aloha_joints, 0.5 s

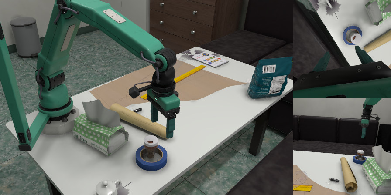R joints 31 25 87 67 -61, 426 -258 692, 0 0 -100, -50 87 0, 80. Camera 406 -965 1230, -3 85 -53, 100 4 0
[0.545, 0.441, 1.522, 1.174, -1.067, 0.73]

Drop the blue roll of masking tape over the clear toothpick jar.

done
